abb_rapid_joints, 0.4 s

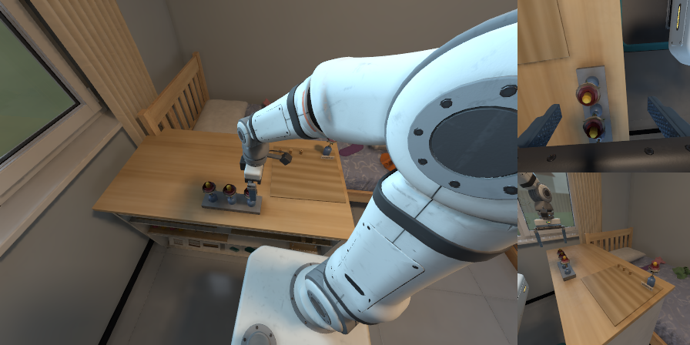R joints -40 3 129 0 48 129, 333 231 257, 0 0 -100, -100 -2 0, 110. Torso joints 533. Base. Camera -3 163 757, 60 11 -79, 17 -98 0
MoveAbsJ [-40.4,3.0,129.3,-0.3,47.6,129.3], vmax, fine, tool0;
g_MoveTo 110.0;
Set_torso [533.1];
Set_base [0.0,0.0,0.0];

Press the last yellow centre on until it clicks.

Stop;
